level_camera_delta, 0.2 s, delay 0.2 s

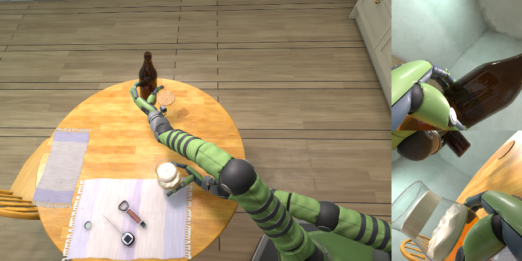R -170 1068 350, -95 3 -31, -31 0 95, 94, tips 14 -11 146, 23 101 144, 6 96 144. L -235 892 723, 12 14 98, 97 18 -14, 77, tips 12 6 145, 22 -86 144, 6 -87 144. Camera 1152, -4 87 49, 100 5 0

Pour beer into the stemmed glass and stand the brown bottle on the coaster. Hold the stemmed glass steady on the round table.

R500499500500500500485t501510502i499488500m501492499 L519556585510505482486t504472503i499523496m500513497
